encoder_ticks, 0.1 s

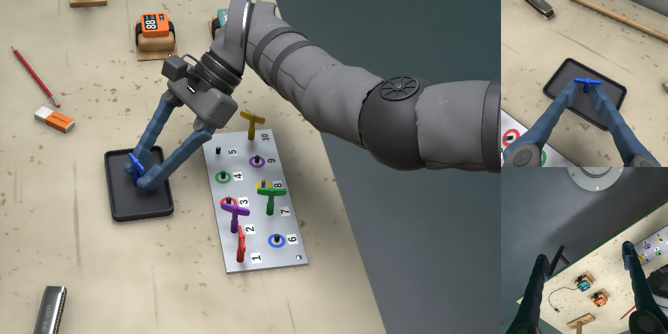R joints 88 57 -75 127 -127 127 -145, 400 -235 1036, 0 0 -100, 15 99 0, 124. L joints 70 -6 -94 48 66 -109 -39, 701 51 824, 50 53 -69, 70 -72 -5, 19. Camera 471 837 1678, 7 -69 -72, -99 -15 5
3046,2697,1198,3497,598,3490,395,124,2840,1974,973,2589,2797,813,1604,19

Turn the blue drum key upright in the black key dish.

3046,2697,1198,3497,598,3490,395,124,2840,1971,977,2598,2804,796,1614,19
